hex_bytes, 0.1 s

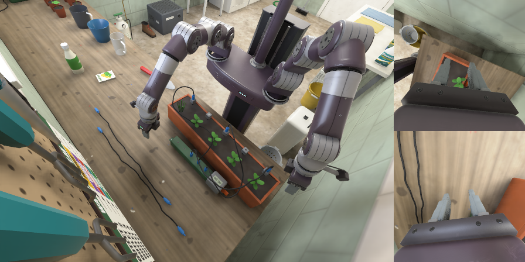R -150 738 453, -9 99 5, 46 -1 89, 44. L 388 576 173, 20 97 -13, -56 1 -83, 43. Base. Camera 1700, 9 84 54, 99 -10 0

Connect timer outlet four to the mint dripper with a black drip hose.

86B80D7F680785D7EA8677E88B57E47CA87A8AC86D800800800
